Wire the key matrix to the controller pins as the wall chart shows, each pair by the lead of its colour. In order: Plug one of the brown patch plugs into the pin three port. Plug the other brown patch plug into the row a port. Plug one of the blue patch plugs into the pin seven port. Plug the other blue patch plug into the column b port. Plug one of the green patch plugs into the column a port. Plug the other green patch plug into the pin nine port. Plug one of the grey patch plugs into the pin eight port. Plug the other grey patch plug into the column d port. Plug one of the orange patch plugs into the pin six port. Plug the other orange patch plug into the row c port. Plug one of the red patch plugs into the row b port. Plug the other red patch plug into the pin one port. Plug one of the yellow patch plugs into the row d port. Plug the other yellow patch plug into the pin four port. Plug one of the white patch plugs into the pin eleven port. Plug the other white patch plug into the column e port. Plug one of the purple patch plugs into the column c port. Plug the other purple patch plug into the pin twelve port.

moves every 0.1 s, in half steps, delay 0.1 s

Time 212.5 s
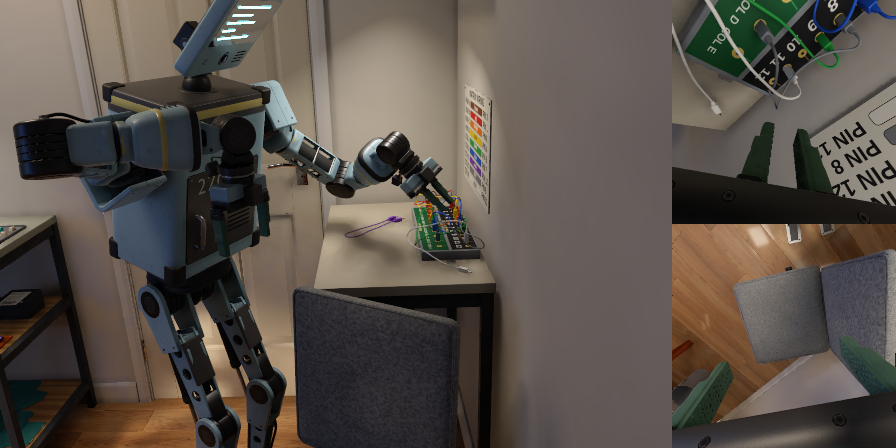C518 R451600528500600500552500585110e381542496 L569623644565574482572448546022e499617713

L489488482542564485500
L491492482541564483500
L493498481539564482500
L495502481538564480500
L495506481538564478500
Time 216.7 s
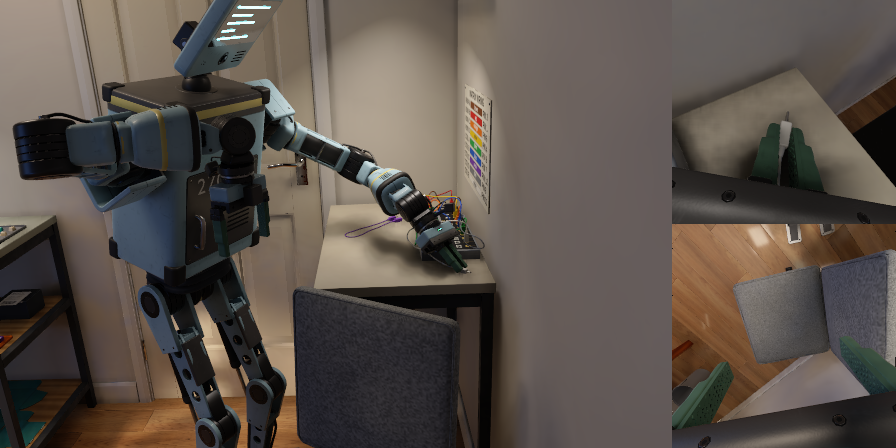C518 R451600528500600500552500585110e381542496 L573657613552567447429500430011e509606710

L500428523
L495414538499496502500
L494410551487480514500
L494412559476462527500
L494424559470450535500
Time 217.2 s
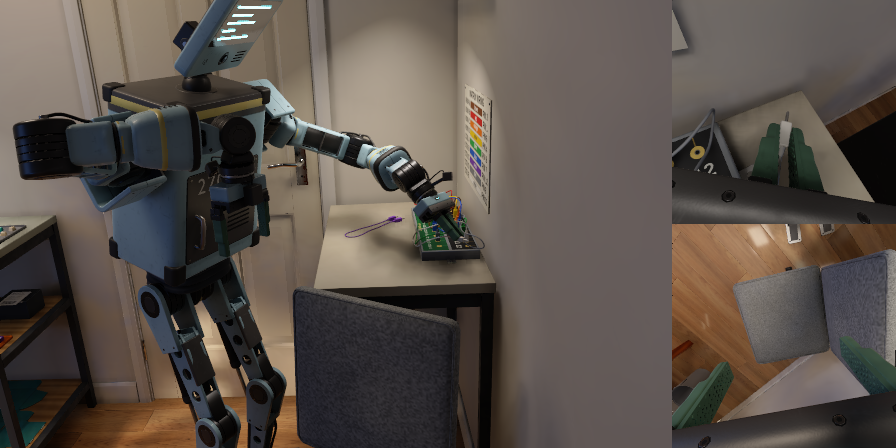C518 R451600528500600500552500586110e381542496 L573636623553567448437490423011e510596720

L494432557466444537500
L492442551464442538500
L493450547464442536500
L492458543462440536500
L491466539461438535500
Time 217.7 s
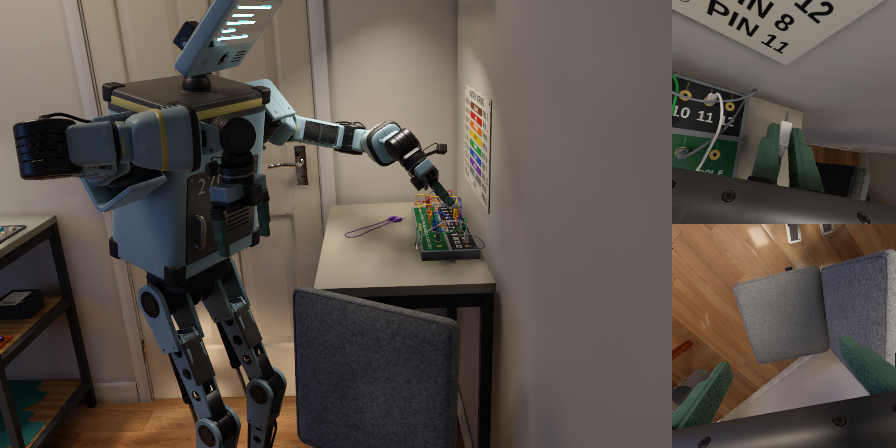C518 R451600528500600500552500585110e381542496 L571619638556570455494449414011e506589731

L492474535461438535500e487500516
L493480531459438533500
L492486525458436531500
L491492521460436531500
L492498517458436531500
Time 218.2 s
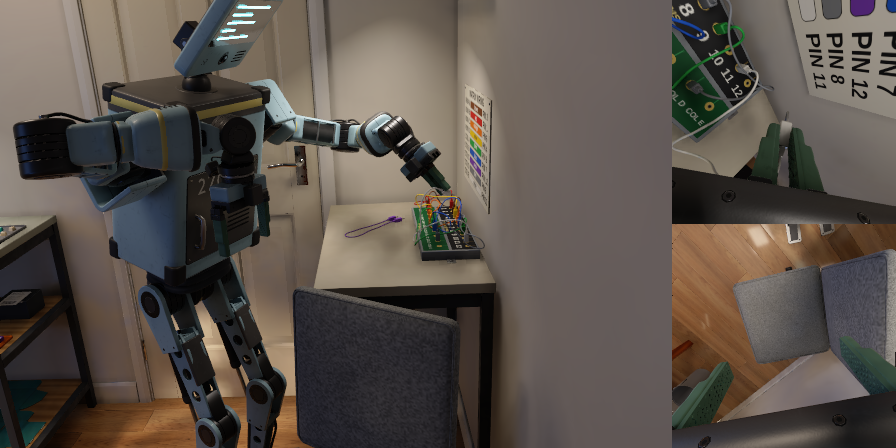C518 R451600528500600500552500585110e381542496 L568613647559571462556430455011e503588736

L493502512458436529500
L492508510457436527500
L491514506457436525500
L492520500457436525500
L493526498456434523500
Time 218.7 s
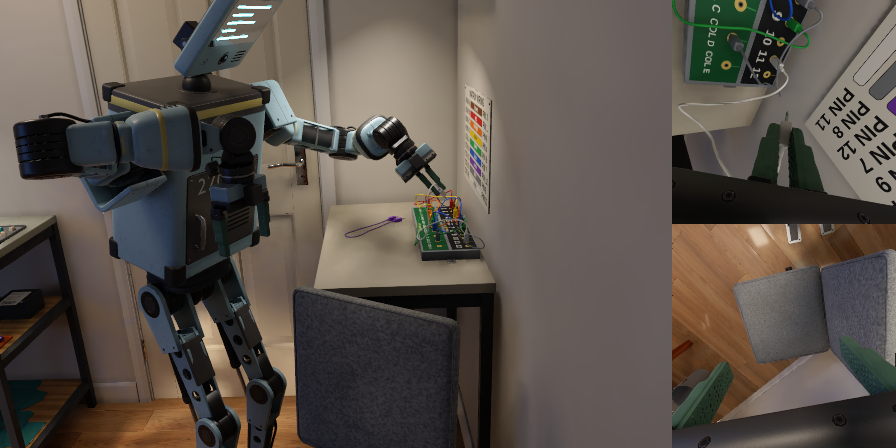C518 R451600528500600500552500586110e381542496 L566615650561573469579445526011e501594735

L492534494456434521500
L491540490456434521500
L493548487455436520500
L494556485459438517500
L495566487466448513500
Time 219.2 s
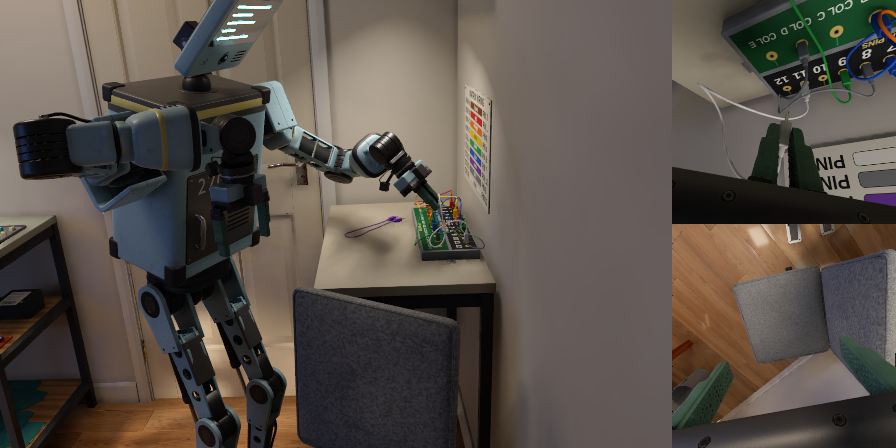C518 R451600528500600500552500586110e381542496 L564626647563574477551483584011e498609726

L497570488473462509500
L499564494485480506500
L500552500
L500530500
hold
